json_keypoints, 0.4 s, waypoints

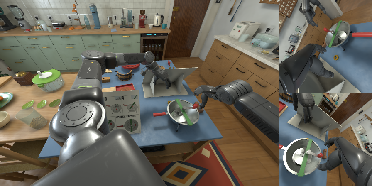R 525 159 1034, 9 5 -99, 70 71 10, 78, tips 15 0 124, 23 94 125, 6 93 125, -10 40 66, -21 39 60. L 498 410 991, 21 3 -98, -43 90 -6, 83, tips 15 2 125, 24 -96 125, 6 -96 126, -10 -40 66, -22 -39 59. Base. Head 52 45. Camera 27 68 1465, 44 56 -70, 79 -62 1
{"right": {"points": [514.1, 153.5, 1153.6, 490.4, 124.4, 1029.4, 559.2, 194.0, 1038.9], "thumb": [14.9, 0.3, 124.4], "index": [23.4, 93.8, 125.2], "middle": [6.0, 93.3, 125.5], "ring": [-9.7, 40.4, 66.1], "little": [-21.2, 38.9, 59.7]}, "left": {"points": [472.7, 405.7, 1108.8, 475.6, 456.2, 988.5, 519.6, 363.4, 994.5], "thumb": [15.2, 2.1, 124.9], "index": [23.7, -95.6, 125.5], "middle": [6.2, -95.9, 125.5], "ring": [-9.7, -40.4, 66.0], "little": [-21.6, -39.4, 59.4]}, "base": [0.0, 0.0, 0.000], "head": [0.907, 0.782]}

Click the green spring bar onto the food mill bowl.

{"right": {"points": [520.2, 97.4, 1197.5, 504.9, 75.4, 1069.6, 576.1, 147.5, 1090.5], "thumb": [15.0, -2.5, 124.4], "index": [23.4, 96.2, 125.2], "middle": [6.0, 95.8, 125.4], "ring": [-9.8, 40.4, 66.3], "little": [-20.7, 38.9, 59.1]}, "left": {"points": [462.2, 418.7, 1122.5, 464.9, 469.1, 1002.1, 508.9, 376.3, 1008.2], "thumb": [15.3, 2.0, 125.0], "index": [23.6, -95.8, 125.4], "middle": [6.1, -96.1, 125.5], "ring": [-9.8, -40.4, 66.1], "little": [-21.4, -39.4, 59.5]}}
